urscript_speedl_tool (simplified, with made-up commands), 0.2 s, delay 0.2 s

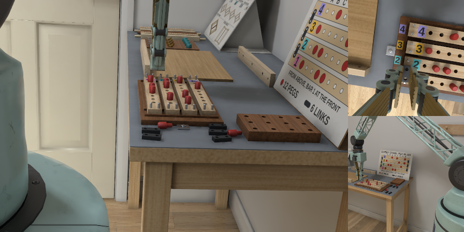R -24 255 1191, 0 100 1, 12 1 -99, 13. Camera 327, 2 32 95, 100 -6 0

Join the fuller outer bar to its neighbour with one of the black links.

speedl(in_tool([-0.005, 0.001, 0.026, -0.05, 0.02, 0.09]), a=5)
rq_move(255)
